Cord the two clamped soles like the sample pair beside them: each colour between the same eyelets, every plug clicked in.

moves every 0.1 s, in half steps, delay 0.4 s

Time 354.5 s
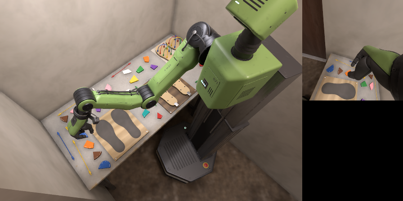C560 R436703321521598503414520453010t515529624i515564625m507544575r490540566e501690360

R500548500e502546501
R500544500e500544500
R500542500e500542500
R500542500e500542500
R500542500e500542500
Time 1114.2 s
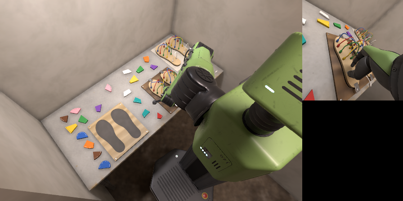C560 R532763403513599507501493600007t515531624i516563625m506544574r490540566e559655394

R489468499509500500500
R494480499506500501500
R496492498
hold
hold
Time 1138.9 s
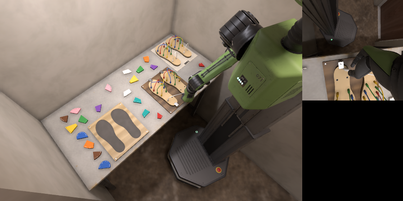C560 R564764412487570570494570429005t515533624i516562625m506544574r490540566e623676425

R497504501
R494508504t500501500
R492512507502502501500
R493512510
R496510509
R499506506
R499504502500500500500
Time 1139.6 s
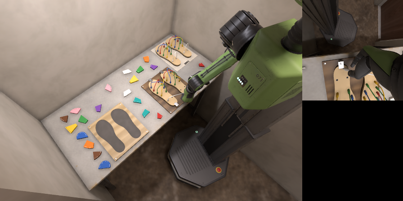C560 R563766412488570570494570429005t515533624i516561626m506544574r490540566e621677425

R499502502
hold
Rt500504500i500495500
hold
Rt500504500i501494500
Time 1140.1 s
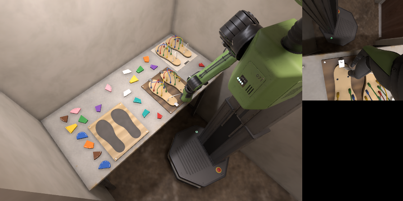C560 R562767414487569571493571430004t515533624i516561626m506544574r490540566e620677425

Rt500504500i501494500
Rt500504500i501494499
Rt500505500i501493499
Rt500502499i501496499
Rt500506498i501492498m500500499r500500499
Rm500500497r500500497
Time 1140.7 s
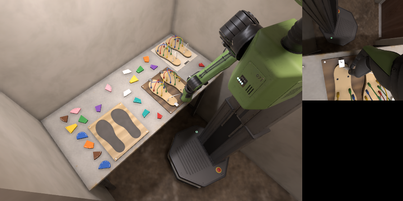C560 R562767414488569571493571430000t515537625i516555626m506544574r490540566e620677426

Rt500507498i501492498
Rm500500497r500500497
Rm500500497r500500497
Rm500500497
Rr500501498
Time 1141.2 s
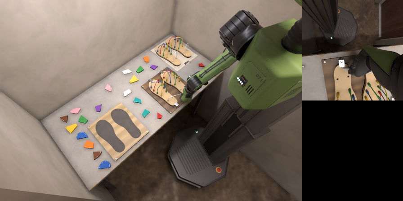C560 R562767414488569571493571430000t515537625i516552626m506544573r490540565e620677426

hold
Rm500500499
R505494503497498505500
R508488506493496510500
R510480507487494518500
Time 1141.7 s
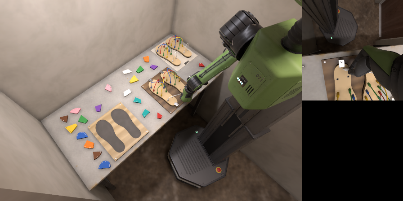C560 R562767414488569571493571430000t516537625i517552626m507544569r490541561e620677426

R507476503480492524500
R503478499477490527500t500508498
R495482496475490526500
R488486492476492524500t500509498i501493498m500500499r500500499
R483490490474494523500t500509497i501492497
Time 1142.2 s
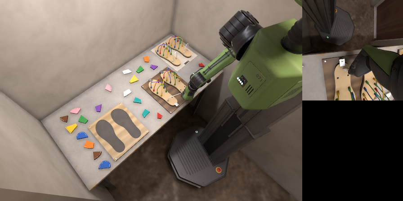C560 R564764415476573564488563423000t516537625i517552626m507544568r490541561e625669432

R480490491474494523500
R480492491472492522500t500509497m500500499r500501499
R478492490471492524500
R476492491471494524500m500500499r500501499
R473492492472494522500i502490497r500500499
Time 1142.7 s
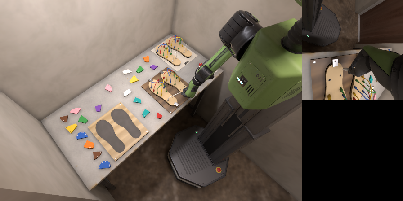C560 R560760412455578543482540410000t515538625i516553626m507544567r490541560e625659441

R471492496474494523500m500501499
R470492497474494523500t501510497r500500499
R471492500473494525500t500510497i501490497m500500499
R471494500475494526500
R471498500478498527500
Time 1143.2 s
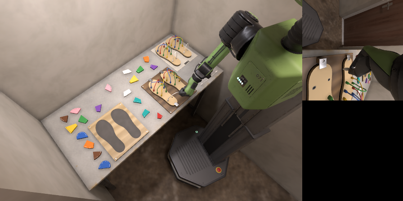C560 R552758409437575520483512402000t516537625i517552626m507544566r490542558e622658444

R477512498485502522500
R484524497492508516500
R493524497496508509500
R497516497499506502500
R501510498
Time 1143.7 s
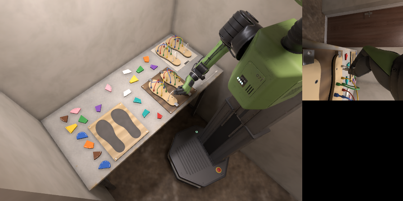C560 R545757409421561504485488402000t515537625i516552626m507544565r490542558e618665441

R501506498m500500501
Rr500500501
R498500499500500500500
hold
R500500500
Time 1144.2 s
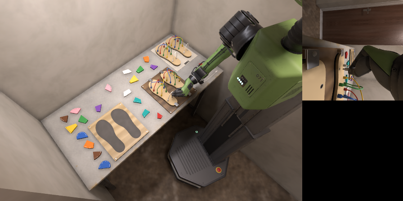C560 R544761408419559507482486403000t515537625i516552626m507544565r490542558e618670436

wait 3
R500502500
Rm500500501
hold
hold
R502504501497502501500
R502508501495502502500
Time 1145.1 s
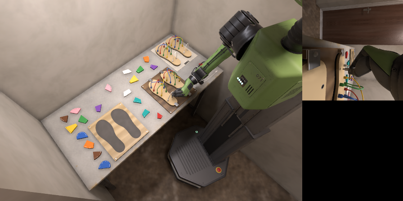C560 R544762408419559507481486403000t515537625i516552626m507544566r490542559e618670436

R502508501495504502500
R502508501497502503500
R502508501497502501500
R500508500500502500500
R500506500500502500500
R500506500
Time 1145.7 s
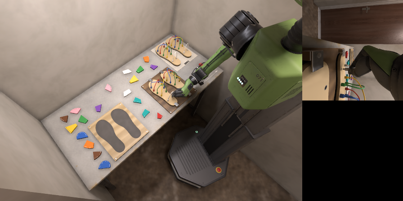C560 R544763409419558507480483404000t515537625i516552626m507544567r490542559e617672434

hold
R500502500
hold
hold
R497500501498504486500
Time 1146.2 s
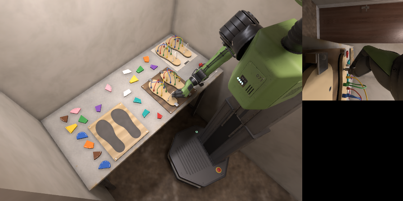C560 R544764409418557507479482404000t515537625i516552626m507544567r490542559e617674433

R496498500496508471500
R495496502494510464500
R495496502494514464500r500499501
R495498502494516466500
R496498500493518468500
